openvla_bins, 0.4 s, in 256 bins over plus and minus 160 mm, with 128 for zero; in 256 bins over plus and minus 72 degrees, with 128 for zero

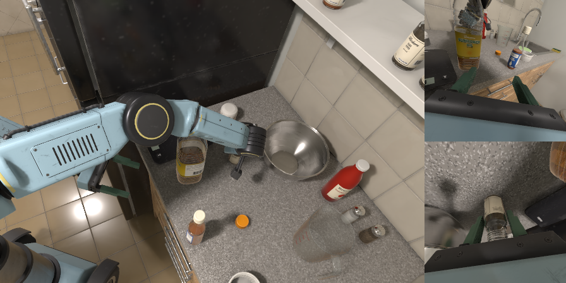R 84 30 915, -8 14 99, -99 -13 -6, 50. L -227 104 776, 93 32 18, -16 81 -57, 80. Camera 817, 12 -55 -82

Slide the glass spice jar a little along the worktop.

128 127 127 128 127 128 75 128 128 128 128 128 128 185
